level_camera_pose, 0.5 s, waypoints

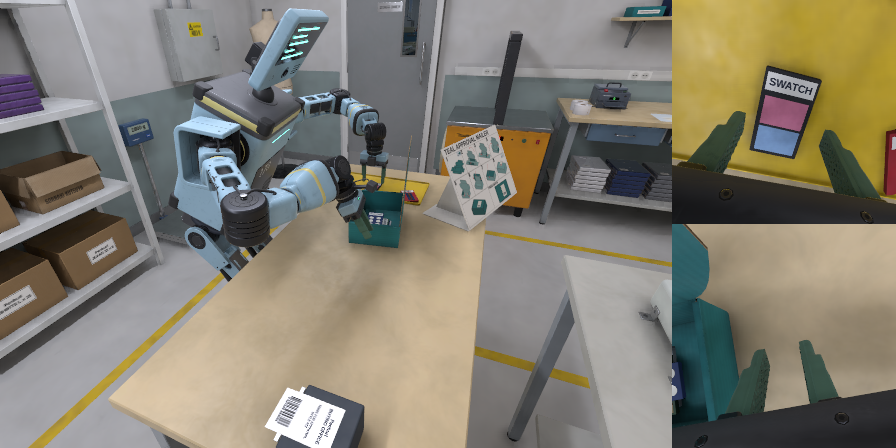R 81 536 858, 46 88 -9, -22 1 -98, 30. L 149 601 1384, 0 100 -1, 92 0 -39, 73. Base. Camera 650, -1 51 86, 100 2 0
R520634464546588491478501402030 L537650596500600499592500461073 B500500500

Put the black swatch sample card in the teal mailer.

L537658596500600499592500461073
